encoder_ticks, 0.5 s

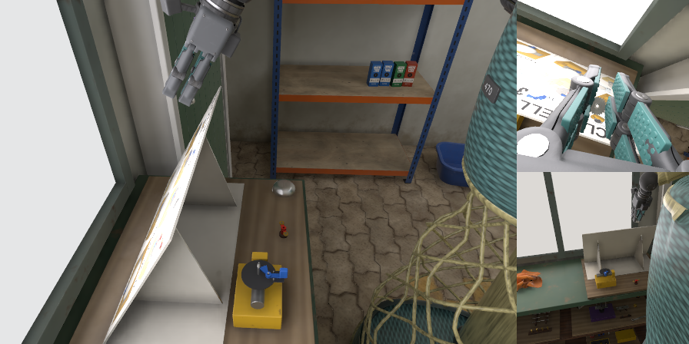R joints 120 23 66 114 78 61 81, 724 72 321, 50 12 -86, 24 -97 0, 17. Torso joints 747. Camera 482 617 580, 15 -78 -61, -98 -19 0
3411,2315,2793,3348,2939,2741,2971,17,747

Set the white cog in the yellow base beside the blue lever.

3406,2319,2839,3403,2968,2671,2792,9,747
